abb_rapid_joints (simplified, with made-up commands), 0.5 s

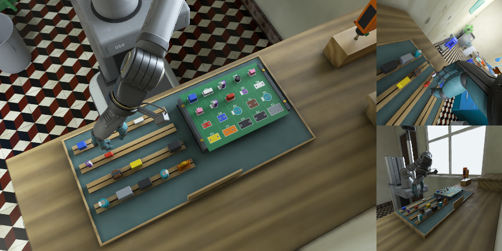R joints -50 55 -81 103 27 49 53, 482 -157 105, 0 0 -100, 11 -99 0, 18, tips 13 24 104, 20 54 106, 6 54 105. Torso joints 538. Base. Camera 778 -122 796, -34 17 -92, 44 90 1
MoveAbsJ [-49.9,54.8,-80.6,103.0,26.7,48.6,53.0], v10, fine, tool0;
g_MoveTo 18.0;
Set_thumb [13.0,23.7,104.4];
Set_index [19.9,54.5,105.6];
Set_middle [5.7,54.1,105.1];
Set_torso [537.9];
Set_base [0.0,0.0,0.0];

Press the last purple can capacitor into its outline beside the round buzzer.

MoveAbsJ [-31.4,63.0,-76.7,90.1,29.8,56.3,61.0], v200, fine, tool0;
g_MoveTo 18.3;
Set_thumb [13.1,23.5,104.5];
Set_index [19.7,54.8,106.1];
Set_middle [5.7,54.3,105.2];
Set_base [0.0,-0.1,0.0];
